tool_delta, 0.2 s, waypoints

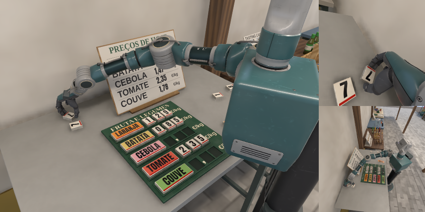R -378 632 822, -1 100 0, -94 -1 33, 51, tips 15 14 124, 23 80 125, 6 80 125, -10 40 66, -21 39 60. Base. Camera 1536, 2 58 82, 100 -3 0

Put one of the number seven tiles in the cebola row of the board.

R500500505500500500491t500504500i500495500m500495499r500499500l500500499 B500500500
